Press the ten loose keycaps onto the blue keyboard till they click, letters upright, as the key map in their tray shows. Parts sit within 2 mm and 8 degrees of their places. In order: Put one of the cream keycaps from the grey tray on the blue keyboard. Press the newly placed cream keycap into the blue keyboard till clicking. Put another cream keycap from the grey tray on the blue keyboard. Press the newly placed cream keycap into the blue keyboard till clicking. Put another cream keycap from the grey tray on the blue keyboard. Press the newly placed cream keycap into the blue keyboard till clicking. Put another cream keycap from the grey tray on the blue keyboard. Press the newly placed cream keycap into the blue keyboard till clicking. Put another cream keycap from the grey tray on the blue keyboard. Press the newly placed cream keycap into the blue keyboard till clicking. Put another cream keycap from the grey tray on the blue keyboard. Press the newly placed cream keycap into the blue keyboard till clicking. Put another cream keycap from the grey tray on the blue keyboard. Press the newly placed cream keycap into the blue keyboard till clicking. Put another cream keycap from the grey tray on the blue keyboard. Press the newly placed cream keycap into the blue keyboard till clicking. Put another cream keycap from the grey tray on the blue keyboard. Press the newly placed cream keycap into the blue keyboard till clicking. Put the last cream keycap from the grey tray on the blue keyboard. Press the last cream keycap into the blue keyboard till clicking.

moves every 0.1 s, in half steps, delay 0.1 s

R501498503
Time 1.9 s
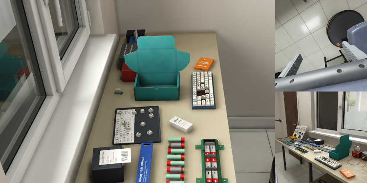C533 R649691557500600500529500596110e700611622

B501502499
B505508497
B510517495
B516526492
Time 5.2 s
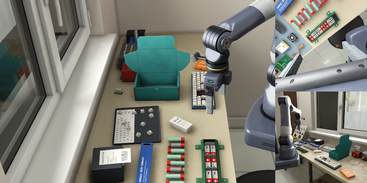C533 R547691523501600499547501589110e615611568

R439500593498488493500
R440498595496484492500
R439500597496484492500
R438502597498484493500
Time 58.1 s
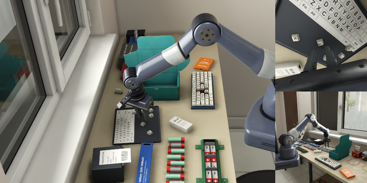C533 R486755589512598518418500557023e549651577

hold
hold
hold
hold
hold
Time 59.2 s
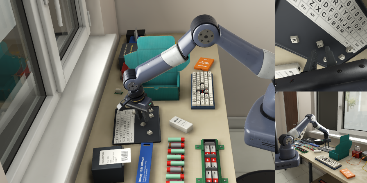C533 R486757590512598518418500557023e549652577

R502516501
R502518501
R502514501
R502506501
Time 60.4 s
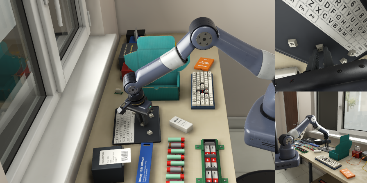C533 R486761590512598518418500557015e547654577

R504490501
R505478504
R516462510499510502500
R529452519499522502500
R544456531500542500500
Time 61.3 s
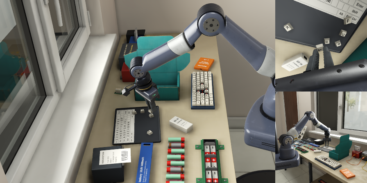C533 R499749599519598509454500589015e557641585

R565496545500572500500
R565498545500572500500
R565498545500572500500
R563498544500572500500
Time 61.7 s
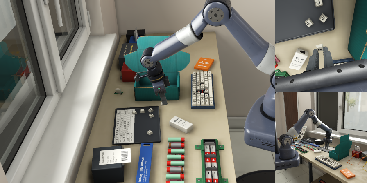C533 R511748608521598500500500600015e562638591

R561498543498570499500
R561498543498572499500
R559500543500572500500
R561498543501572498500
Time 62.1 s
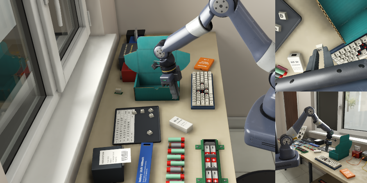C533 R524748617518598488552501585015e570633600

R560498545501570498500
R558500544500570500500
R558500544500572500500
R556502546500572500500
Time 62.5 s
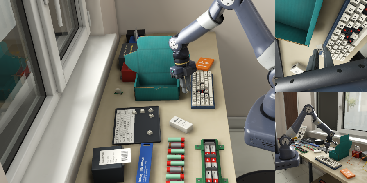C533 R537748627510598480589501546015e579630606

R551508542500566500500
R543514535500554500500
R531516526500540500500
R517516512500522500500
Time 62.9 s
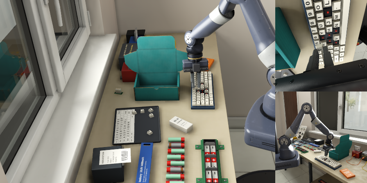C533 R548750636499597477600501499015e587628612

R507512505500508500500
hold
hold
hold
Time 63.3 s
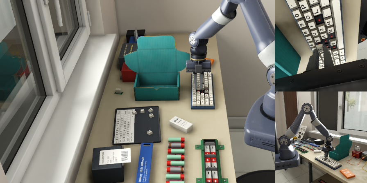C533 R550753638497597477599501488015e588629614

hold
hold
R499500497
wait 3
R502506501
R502512501501502498500
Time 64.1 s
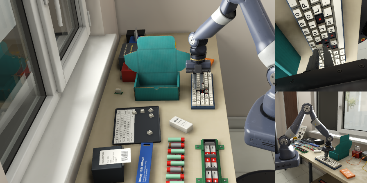C533 R549753638497597478599501489015e587629615

R502512501
R500508500
R500504500
R500502500502500501505
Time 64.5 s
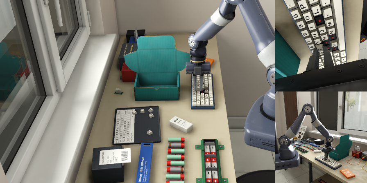C533 R549756638498597478599500488015e586630615

hold
hold
hold
hold
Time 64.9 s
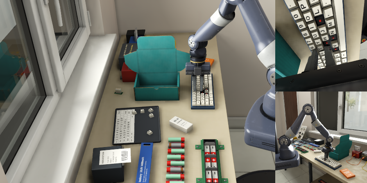C533 R549756638497598479599500488020e586630615

R503496499
R503494499
hold
hold
hold
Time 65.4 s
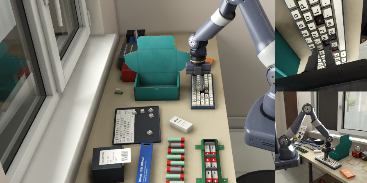C533 R549755638497598479599500488020e586630615

R500498500500500500481
hold
hold
hold
hold
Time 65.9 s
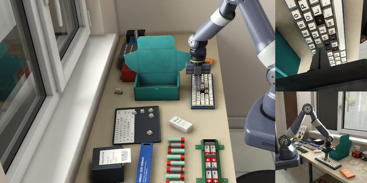C533 R549755638497598479599500488000e586630615

hold
R503502499
R503506499
R501510498
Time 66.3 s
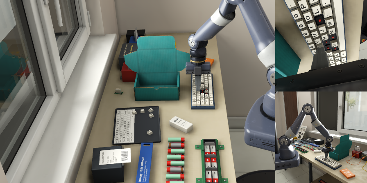C533 R550756638497598479599500488000e586630615

R500510500
R500516500
R501520498
R501520498
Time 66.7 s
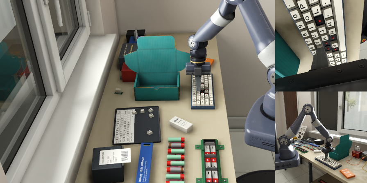C533 R550756638497598479599500488000e586630616

hold
hold
R503506492
R500490483498498499500
R479468465498492499500
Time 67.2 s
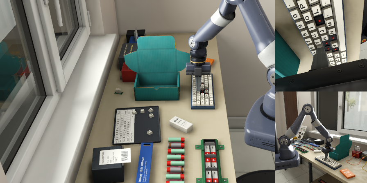C533 R550756637497598479599500488000e586630615

R448452456499486502523
R422462446499478502500
R404484442500470500500
R390498445500468500500
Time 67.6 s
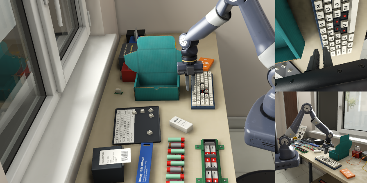C533 R537748627500598478600500501017e584628608

R382502455500468500500
R381502464499468502500
R382500468499468502500
R383500471499468502500
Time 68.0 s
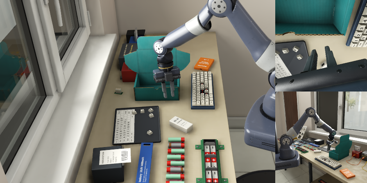C533 R511749617505598479597500525023e569636603

R385502471499468502500
R387506470499468502500
R398512472499470502500
R417524477499474502500
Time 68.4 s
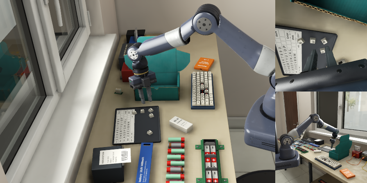C533 R484750610511598481587500550023e550656599

R442530483499480502500
R471526492
R490518498
R499508502502500501500
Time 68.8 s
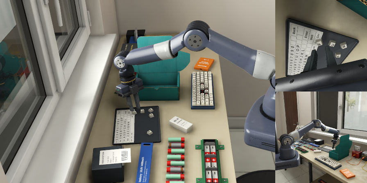C533 R476756607512597481582500558023e545666598

hold
hold
R502498501
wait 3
R504498501
hold
hold
